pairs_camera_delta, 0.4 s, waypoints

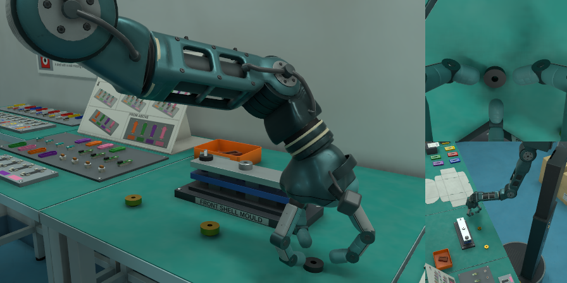R 138 160 561, 0 97 25, -92 -10 37, 42, tips 0 -29 137, 25 14 136, -26 15 137. Base. Camera 313, 0 -97 -25

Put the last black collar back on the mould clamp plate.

position x=+1 y=+18 z=+5 rotation rx=+0.0 ry=+0.0 rz=-0.1 thumb thumb_x=+0 thumb_y=+0 thumb_z=+0 index index_x=+1 index_y=+0 index_z=+0 middle middle_x=+0 middle_y=+0 middle_z=+0
